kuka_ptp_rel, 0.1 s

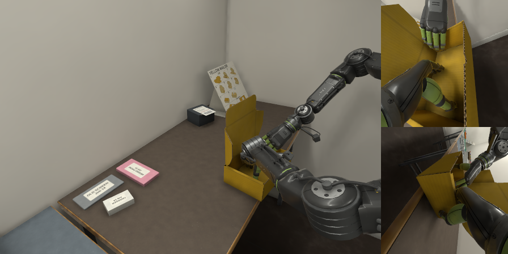R joints 92 57 -131 104 -15 -6 50, 515 -222 833, 61 -7 -79, 17 98 4, 3, tips 18 40 123, 24 58 124, 6 57 125, -13 57 121, -27 57 109. L joints 68 12 -86 65 90 -46 -33, 525 -69 815, 1 -2 -100, -21 98 -2, 96, tips 15 8 122, 21 -105 125, 4 -106 125, -12 -107 121, -28 -104 102. Torso joints 424. Base. Camera 422 644 1396, 41 -79 -46, -90 -44 -4

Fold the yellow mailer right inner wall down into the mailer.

R: GRIP(0.0)
R: SET_ring({ring_x 0.1, ring_y -1.3, ring_z -0.2})
